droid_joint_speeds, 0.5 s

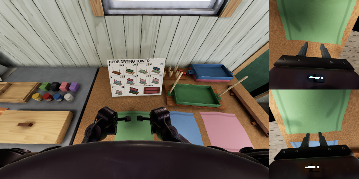R joints -12 30 -46 136 36 -108 108, 260 -112 67, 0 0 -100, 100 0 0, 30. L joints -28 13 -25 137 -3 -106 120, 258 120 67, 0 0 -100, -100 0 0, 45. Torso joints 762. Base. Head 0 54. Camera 124 0 663, 58 0 -81, 0 -100 0

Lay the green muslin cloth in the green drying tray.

[-0.07, -0.01, 0.02, -0.06, 0.03, 0.10, -0.06, 0.59, -0.02, 0.02, -0.01, -0.07, 0.00, 0.09, 0.02, 0.59, 0.000, 0.000, 0.000, 0.000, 0.00, 0.00]
